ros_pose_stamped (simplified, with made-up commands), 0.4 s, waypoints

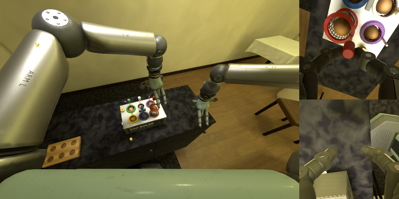R 481 -304 1039, 0 -2 -100, -98 -20 0, 34, tips 0 -27 145, 23 101 130, 0 25 147, -23 101 131. L 530 -29 1138, -13 -3 -99, 83 55 -12, 11, tips 0 14 143, 23 -78 145, 0 -15 146, -23 -78 145. Base. Head 0 52. Camera 132 -1 1613, 62 0 -79, 0 -100 0
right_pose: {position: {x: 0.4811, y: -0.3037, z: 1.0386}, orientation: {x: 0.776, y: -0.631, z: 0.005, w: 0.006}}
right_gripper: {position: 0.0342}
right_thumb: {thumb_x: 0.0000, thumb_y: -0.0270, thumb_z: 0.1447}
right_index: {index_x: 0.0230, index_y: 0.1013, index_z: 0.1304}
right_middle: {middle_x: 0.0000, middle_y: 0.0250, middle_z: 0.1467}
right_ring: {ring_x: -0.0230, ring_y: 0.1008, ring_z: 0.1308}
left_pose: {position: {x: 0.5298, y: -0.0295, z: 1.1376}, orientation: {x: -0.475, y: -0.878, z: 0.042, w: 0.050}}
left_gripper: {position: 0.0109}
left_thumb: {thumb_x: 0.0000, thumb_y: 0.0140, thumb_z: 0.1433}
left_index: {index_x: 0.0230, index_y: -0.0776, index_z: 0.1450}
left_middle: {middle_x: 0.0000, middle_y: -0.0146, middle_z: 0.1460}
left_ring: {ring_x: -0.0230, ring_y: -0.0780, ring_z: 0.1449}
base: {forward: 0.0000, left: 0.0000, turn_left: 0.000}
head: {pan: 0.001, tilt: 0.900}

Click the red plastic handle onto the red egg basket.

right_pose: {position: {x: 0.4813, y: -0.3043, z: 1.0383}, orientation: {x: 0.776, y: -0.631, z: 0.004, w: 0.006}}
right_gripper: {position: 0.0347}
right_thumb: {thumb_x: 0.0000, thumb_y: -0.0269, thumb_z: 0.1447}
right_index: {index_x: 0.0230, index_y: 0.1028, index_z: 0.1289}
right_ring: {ring_x: -0.0230, ring_y: 0.1032, ring_z: 0.1285}
left_pose: {position: {x: 0.5294, y: -0.0275, z: 1.1348}, orientation: {x: -0.430, y: -0.900, z: 0.044, w: 0.049}}
left_gripper: {position: 0.0002}
left_thumb: {thumb_x: 0.0000, thumb_y: -0.0162, thumb_z: 0.1262}
left_index: {index_x: 0.0230, index_y: -0.0779, index_z: 0.1450}
left_middle: {middle_x: 0.0000, middle_y: 0.0333, middle_z: 0.1090}
left_ring: {ring_x: -0.0230, ring_y: -0.0783, ring_z: 0.1450}
head: {pan: -0.001, tilt: 0.900}
